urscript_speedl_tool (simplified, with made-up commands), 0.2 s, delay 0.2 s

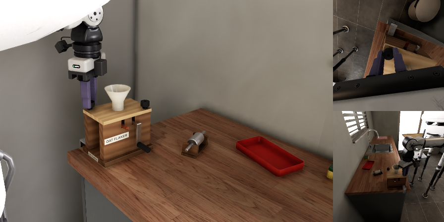R -186 302 775, 0 100 0, 24 0 97, 22. Base. Camera 1261, 2 38 92, 100 -5 0

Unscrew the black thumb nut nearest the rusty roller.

speedl(in_tool([0.000, 0.000, 0.000, -0.01, 0.04, -0.57]), a=5)
rq_move(176)
set_base([0.000, 0.000, 0.00])
